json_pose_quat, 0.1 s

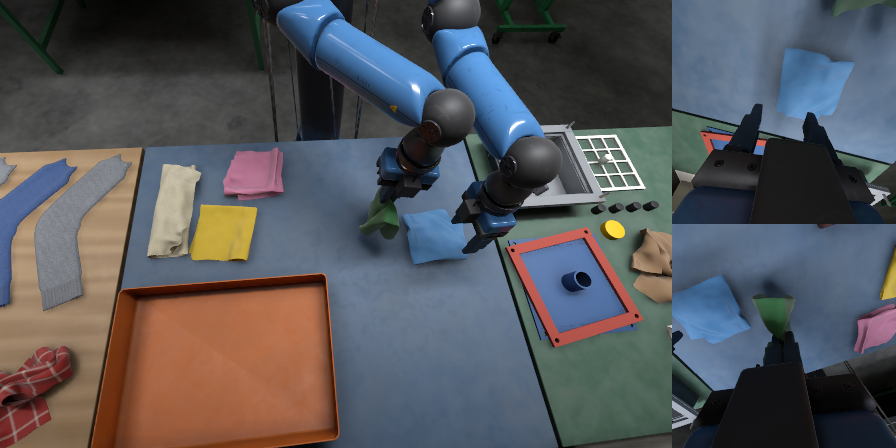R 448 144 170, 0 -14 -99, -1 -99 14, 6. L 512 312 132, 11 1 -99, -99 -13 -11, 60. Base. Camera 738 10 704, -39 5 -92, 0 100 6
{"right": {"position": [0.448, 0.144, 0.170], "rotation": [0.068, 0.998, -0.003, 0.001], "gripper": 0.006}, "left": {"position": [0.512, 0.312, 0.132], "rotation": [0.041, -0.751, 0.658, -0.036], "gripper": 0.060}, "base": [0.000, 0.000, 0.000]}

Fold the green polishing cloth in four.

{"right": {"gripper": 0.000}}
